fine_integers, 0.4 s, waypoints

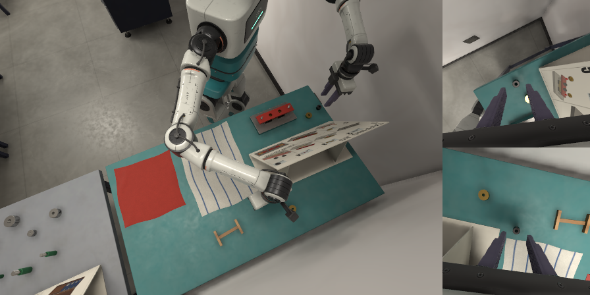R 445 -536 940, -1 0 -100, -58 -81 0, 48. L 524 -1 940, 0 0 -100, 55 -84 0, 46. Base. Camera 370 -685 1758, -18 30 -94, 89 46 -2
44465,-53643,94036,-29901,9626,156,4755,52359,-103,94034,30066,9000,-1,4615,0,0,0

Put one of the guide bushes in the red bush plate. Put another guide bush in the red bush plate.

44459,-53633,93715,-29930,9547,46,4755,52290,-135,93739,30065,8999,-1,4615,-1,-1,-2
